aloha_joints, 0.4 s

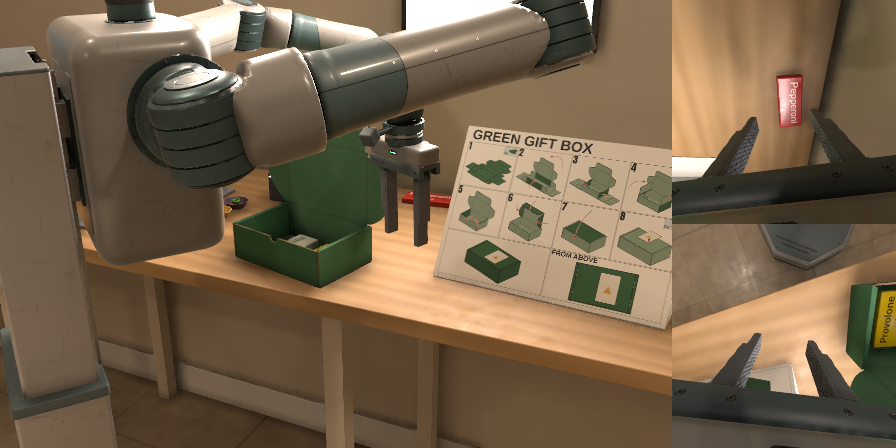R joints 102 11 -110 112 -88 69 -91, 491 31 130, 3 0 -100, -17 99 0, 68. L joints 95 48 -110 68 101 -63 -25, 763 438 123, 22 -11 -97, 67 74 7, 79. Torso joints 778. Base. Camera -141 -1013 633, 40 84 -37, 90 -44 -3
[1.660, 0.839, -1.911, 1.187, 1.771, -1.093, -0.444, 0.62, 1.778, 0.185, -1.927, 1.952, -1.533, 1.204, -1.583, 0.53, 0.778, 0.000, 0.000, 0.000]

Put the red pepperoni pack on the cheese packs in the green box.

[1.598, 0.807, -1.885, 1.101, 1.781, -1.060, -0.584, 0.62, 1.779, 0.186, -1.927, 1.953, -1.532, 1.204, -1.582, 0.53, 0.778, 0.000, 0.000, 0.000]
